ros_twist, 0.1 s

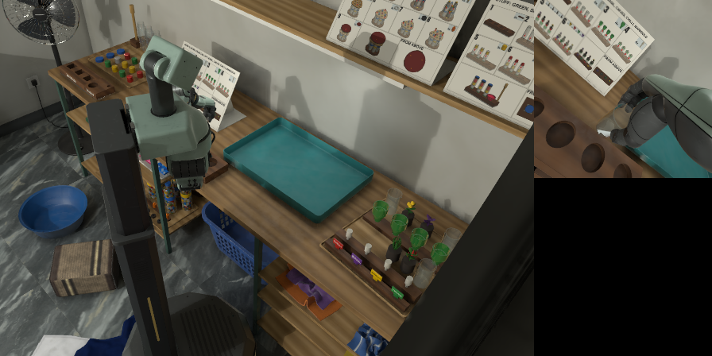R 266 591 163, 0 0 -100, 85 52 0, 51, tips 20 22 149, 31 91 150, 8 92 150, -13 51 67. Base. Camera -116 -1086 1400, 28 68 -68, 93 -36 3

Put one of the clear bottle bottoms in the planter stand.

twist: {linear: {x: -0.213, y: 0.101, z: -0.028}, angular: {x: 0.02, y: 0.00, z: 0.15}}
gripper: {position: 0.036}
thumb: {thumb_x: 0.000, thumb_y: 0.000, thumb_z: 0.000}
index: {index_x: 0.000, index_y: 0.000, index_z: 0.000}
middle: {middle_x: 0.000, middle_y: 0.000, middle_z: 0.000}
ring: {ring_x: 0.000, ring_y: 0.000, ring_z: 0.000}
cmd_vel: {linear: {x: 0.000, y: 0.000}, angular: {z: 0.00}}
